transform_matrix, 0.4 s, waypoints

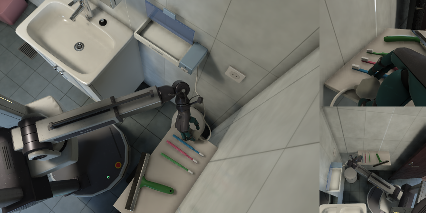R 685 -240 38, 37 -57 -73, -78 -62 8, 46, tips 15 17 122, 24 79 123, 6 77 123, -9 31 79, -18 32 71. Camera 477 -333 1105, 10 25 -96, 92 -40 -1
matrix: 0.494 -0.785 0.375 0.685 -0.547 -0.615 -0.568 -0.240 0.676 0.076 -0.733 0.038; gripper: 0.046; thumb: 0.015 0.017 0.122; index: 0.024 0.079 0.123; middle: 0.006 0.077 0.123; ring: -0.009 0.031 0.079; little: -0.018 0.032 0.071

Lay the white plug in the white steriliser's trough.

matrix: 0.494 -0.784 0.376 0.688 -0.547 -0.616 -0.567 -0.245 0.676 0.075 -0.733 0.030; gripper: 0.036; thumb: 0.015 0.019 0.122; index: 0.024 0.070 0.123; middle: 0.006 0.069 0.123; ring: -0.009 0.031 0.078; little: -0.018 0.033 0.070
